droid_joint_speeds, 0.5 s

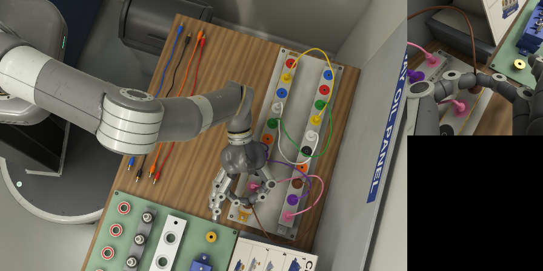R joints 28 66 34 101 96 -93 88, 650 -219 68, 24 -80 -56, -96 -29 0, 0, tips 0 -10 158, 30 94 176, 0 10 161, -30 95 176. Torso joints 870. Base. Camera 543 -364 1408, -2 23 -97, 99 10 0

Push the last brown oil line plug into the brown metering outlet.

[0.00, 0.08, 0.01, -0.05, -0.04, -0.02, 0.02, 1.00, 0.000, 0.000, 0.000, 0.000, 0.000, 0.000, 0.000, 0.000, 0.000, 0.000, 0.000, 0.000, 0.001, 0.000, 0.000, 0.000]
